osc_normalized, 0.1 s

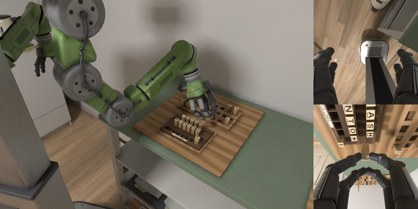R 305 -534 122, -20 -45 -87, 91 -42 1, 12, tips 19 -14 146, 18 14 146, -18 6 146, -18 -5 146. L 359 147 192, 0 0 -100, 0 -100 0, 126, tips 18 74 147, 18 -74 147, -18 -74 147, -18 74 147. Base. Camera -405 -518 665, 79 21 -58, 24 -97 -2

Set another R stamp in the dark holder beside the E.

[-0.099, 0.063, -0.005, 0.000, 0.000, 0.000, 1.00, 0.000, 0.000, 0.000, 0.000, 0.000, 0.000, 0.000, 0.000, 0.000, 0.000, 0.000, 0.000, 0.000, 0.000, 0.000, 0.000, 0.000, 0.000, -1.00, 0.000, 0.000, 0.000, 0.000, 0.000, 0.000, 0.000, 0.000, 0.000, 0.000, 0.000, 0.000, 0.000, 0.000, 0.000]
